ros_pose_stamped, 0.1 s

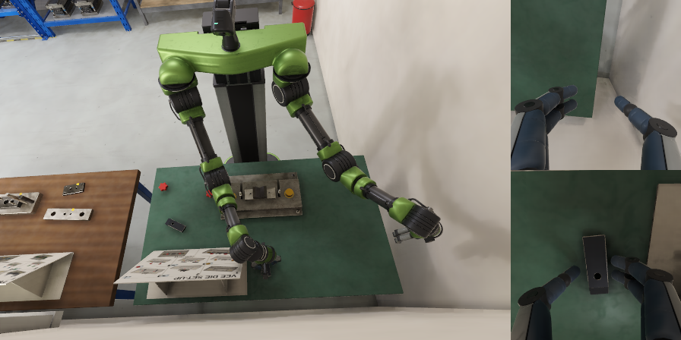R 718 74 887, 12 1 -99, 8 -100 0, 44, tips 0 -32 146, 12 30 146, -12 30 147. L 673 610 1032, 0 0 -100, -2 100 0, 53, tips 0 36 146, 12 -34 147, -12 -34 147. Base. Camera 868 90 1997, -48 -3 -88, 4 100 -6
right_pose: {position: {x: 0.7180, y: 0.0736, z: 0.8872}, orientation: {x: -0.997, y: -0.039, z: -0.061, w: 0.002}}
right_gripper: {position: 0.0443}
right_thumb: {thumb_x: 0.0000, thumb_y: -0.0317, thumb_z: 0.1458}
right_index: {index_x: 0.0115, index_y: 0.0297, index_z: 0.1464}
right_middle: {middle_x: -0.0115, middle_y: 0.0298, middle_z: 0.1469}
left_pose: {position: {x: 0.6727, y: 0.6098, z: 1.0321}, orientation: {x: 0.008, y: -1.000, z: 0.001, w: 0.000}}
left_gripper: {position: 0.0533}
left_thumb: {thumb_x: 0.0000, thumb_y: 0.0360, thumb_z: 0.1458}
left_index: {index_x: 0.0115, index_y: -0.0344, index_z: 0.1466}
left_middle: {middle_x: -0.0115, middle_y: -0.0344, middle_z: 0.1466}
base: {forward: 0.0000, left: 0.0000, turn_left: 0.000}

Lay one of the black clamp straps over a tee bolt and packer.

right_pose: {position: {x: 0.7176, y: 0.0735, z: 0.8789}, orientation: {x: -0.997, y: -0.038, z: -0.062, w: 0.002}}
right_gripper: {position: 0.0442}
right_thumb: {thumb_x: 0.0000, thumb_y: -0.0318, thumb_z: 0.1457}
right_index: {index_x: 0.0115, index_y: 0.0304, index_z: 0.1456}
right_middle: {middle_x: -0.0115, middle_y: 0.0305, middle_z: 0.1461}
left_pose: {position: {x: 0.6728, y: 0.6098, z: 1.0320}, orientation: {x: 0.008, y: -1.000, z: 0.001, w: 0.000}}
left_gripper: {position: 0.0539}
left_thumb: {thumb_x: 0.0000, thumb_y: 0.0358, thumb_z: 0.1458}
left_index: {index_x: 0.0115, index_y: -0.0347, index_z: 0.1466}
left_middle: {middle_x: -0.0115, middle_y: -0.0347, middle_z: 0.1466}
